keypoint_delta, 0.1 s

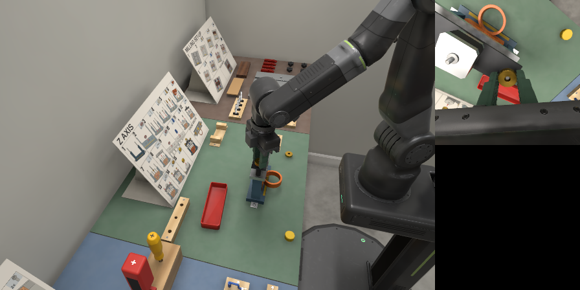R 111 621 613, 0 100 0, 39 0 -92, 27. Base. Camera 811, -1 67 74, 100 2 0

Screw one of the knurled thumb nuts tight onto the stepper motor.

R500500500495501514506501486 B500500500
